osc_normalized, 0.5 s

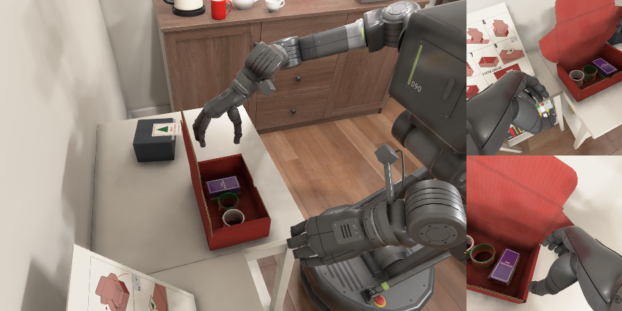R 599 -93 918, 9 18 -98, 99 -9 8, 73, tips 15 2 125, 21 90 125, 4 91 125, -12 91 122, -28 93 108. L 503 235 928, 0 -43 -90, -100 8 -4, 34, tips 15 -22 125, 21 -72 126, 4 -72 126, -12 -72 122, -27 -74 109. Base. Camera 736 518 1444, -20 -71 -68, -96 27 0

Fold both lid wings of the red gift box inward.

[0.011, -0.294, 0.100, 0.424, -0.026, -0.078, -0.21, 0.000, 0.045, 0.001, -0.001, -0.052, 0.001, 0.000, -0.045, 0.000, 0.000, -0.041, 0.000, 0.000, -0.045, 0.005, 0.392, -0.028, 0.052, -0.286, 0.005, 0.177, 0.27, 0.000, 0.000, 0.000, 0.000, 0.000, 0.000, 0.000, 0.000, 0.000, 0.000, 0.000, 0.000, 0.000, 0.000, 0.000, 0.000, 0.000, 0.000]
